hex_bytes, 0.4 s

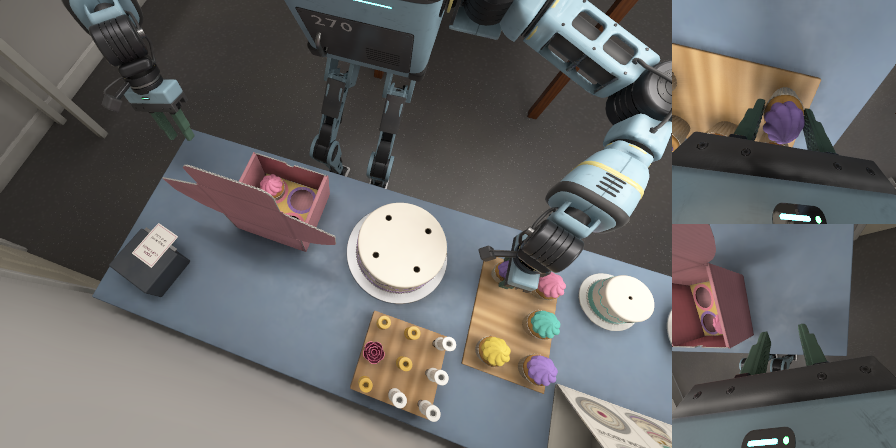R -378 647 457, 14 94 -31, -95 22 21, 40. L 378 770 154, 9 100 -2, 34 -1 94, 52. Base. Camera 819, -2 94 34, 100 2 0

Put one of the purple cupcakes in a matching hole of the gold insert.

800800800800800800A388DB80D5CB80F7FF8A788D800800800
